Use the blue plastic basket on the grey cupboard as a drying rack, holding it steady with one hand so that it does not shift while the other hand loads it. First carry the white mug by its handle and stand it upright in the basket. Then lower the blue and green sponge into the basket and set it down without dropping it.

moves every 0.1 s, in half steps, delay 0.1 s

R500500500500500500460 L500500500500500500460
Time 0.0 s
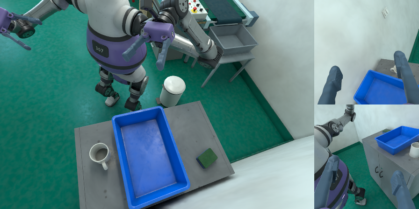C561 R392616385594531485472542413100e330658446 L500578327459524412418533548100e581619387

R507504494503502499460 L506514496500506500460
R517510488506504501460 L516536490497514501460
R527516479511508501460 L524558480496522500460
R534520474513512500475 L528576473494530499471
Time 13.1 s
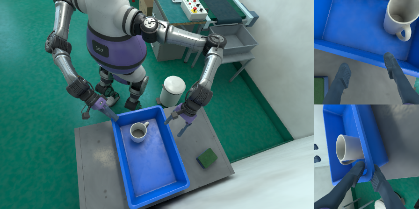C561 R475675323570562464445579528010e392651409 L545663309470589466427501568066e588616403

L601502467483500508500
L601502467483500508500
L603502466486500507500
L602504465486500507500
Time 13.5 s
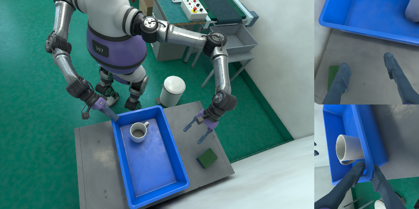C561 R475675323570562464445579528010e392651409 L568663302464583457427504568066e588616406

L600506464484500506500
L595512464484500506500
L576526464487500505500
L551538466489500504500
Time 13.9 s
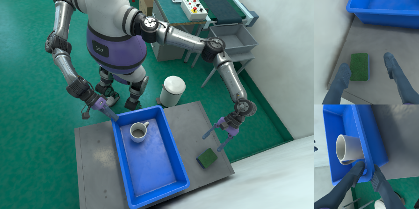C561 R475675323570562464445579528010e392651409 L590665294459575448427508568066e586620398

L521542472492500503500
L501540483495500502500
R500504500 L495526491
hold
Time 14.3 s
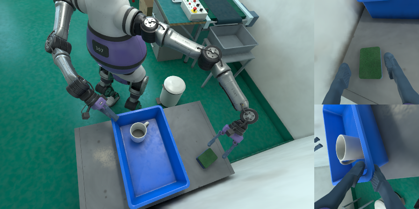C561 R475675323570562464445579528010e392651409 L597673288457570443427510568066e582623388

hold
hold
L500512496500500500531
L497526492
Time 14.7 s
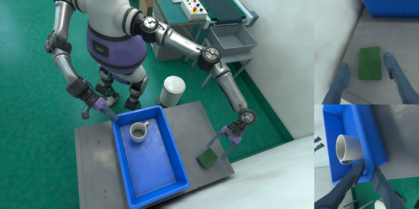C561 R475675323570562464445579528010e392651409 L596674288457570443427510568066e582623388

L492544488
L492556483
L491558485
L492552488
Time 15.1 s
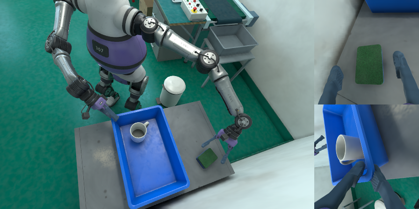C561 R475675323570562464445579528010e392651409 L595683285457570443427510568097e579626383

L495538491
L496526494
L499514497
L501506498
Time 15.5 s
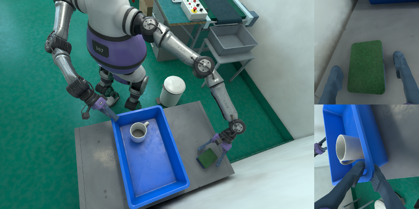C561 R475675323570562464445579528010e392651409 L594692283457570443427510568097e575630378

hold
hold
L500500500500500500460
L500500500500500500460
L500500500500500500460
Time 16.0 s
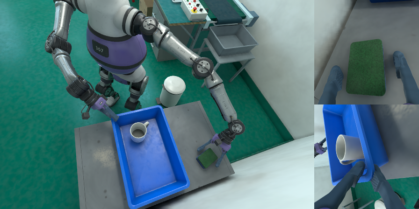C561 R475675323570562464445579528010e392651409 L594692283457570443427510568097e575631378

hold
L500500500500500500470
hold
hold
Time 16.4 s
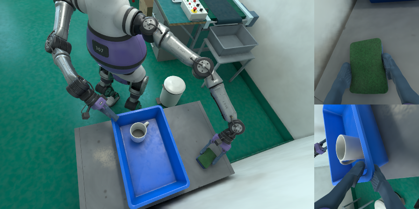C561 R475675323570562464445579528010e392651409 L594692283457570443427510568057e575630378

hold
L501502498500500500497
hold
hold
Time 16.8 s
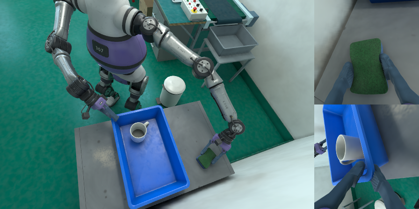C561 R475675323570562464445579528010e392651409 L594692283457570443427510568050e575631378

L500500500
hold
hold
L500484500
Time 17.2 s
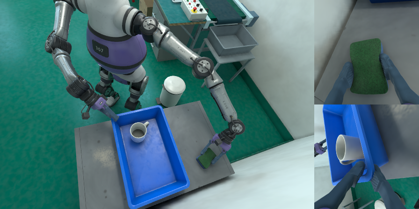C561 R475675323570562464445579528010e392651409 L594692283457570443427510568050e575630378

L500466500
L500450500
L500448500
L501466498
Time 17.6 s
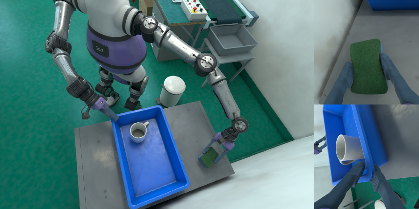C561 R475675323570562464445579528010e392651409 L594684283457570443427510568050e577627381

hold
L500500500
hold
L500498500
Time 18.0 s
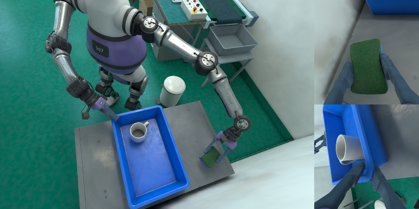C561 R475675323570562464445579528009e392651409 L594681283457570443427510568050e578626382

L495480498500496500500
L486460498500492500500
L468444494500488500500
L448436489500484500500
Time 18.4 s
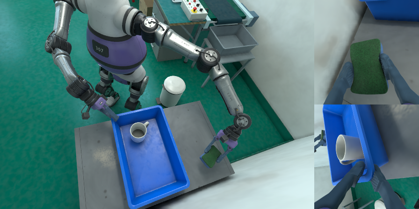C561 R475675323570562464445579528009e392651409 L592675283460570441424510565050e580624385

L432434485500482500500e522492543
L423436485498480499500e515496531
L417442484497480501500e510498518
L415448483499480502500
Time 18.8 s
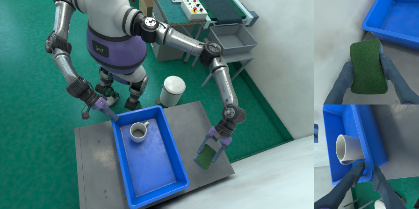C561 R475675323570562464445579528009e392651409 L576660280469570436416511553050e585622394

L409458483499480502500
L405474483500478500500
L401492481500478500500
L402508479499478502500
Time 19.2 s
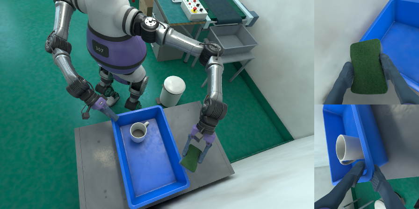C561 R475675323570562464445579528009e392651409 L555652276480570431409512539050e584621393

L404524480499478502500
L409538483499478502500
L423558487500480500500
L439576490500480500500
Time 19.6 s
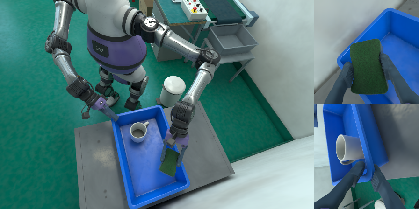C561 R475675323570562464445579528009e392651409 L535659272491569428403511523050e579623384

L459590492499482502500
L478596495499486502500
L494588499500488500500
L499574502500490500500
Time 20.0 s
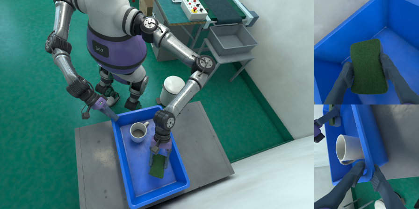C561 R475675323570562464445579528009e392651409 L527679271499569428401511511050e574628376

L502558501500494500500e492506490
L501544498500496500500
L501526498500496500500
L500516500
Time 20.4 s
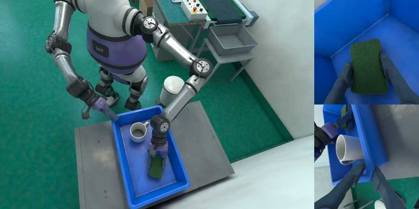C561 R475675323570562464445579528009e392651409 L527690271503569428401511506050e571630373

L500506500
hold
hold
L502502501500500500538
hold
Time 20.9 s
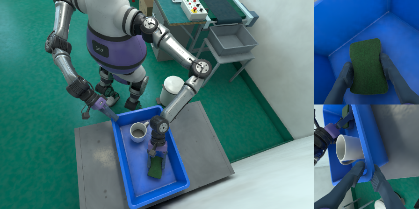C561 R475675323570562464445579528009e392651409 L527691271503569428401511506050e571630373

L500502500
hold
hold
hold
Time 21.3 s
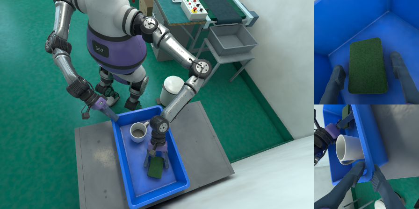C561 R475675323570562464445579528009e392651409 L527692271503569428401511506088e571631373

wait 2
L501482503
L500462509
L499444517
L495430524
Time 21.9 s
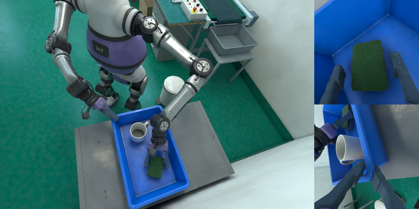C561 R475675323570562464445579528009e392651409 L527687272503569428401511506088e572629374

L495416531
L496410538
L495406540
L494408541
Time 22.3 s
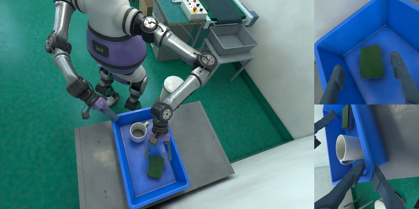C561 R475675323570562464445579528009e392651409 L526670279503569427401511506088e576625380

L495416540
L496428538
L496444533
L496458529
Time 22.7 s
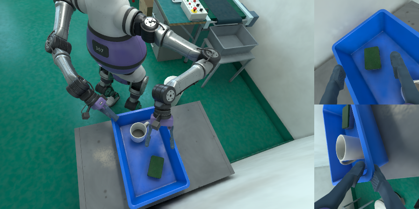C561 R475675323570562464445579528009e392651409 L525651288503569427401511506088e580623384

L497478516
hold
hold
hold
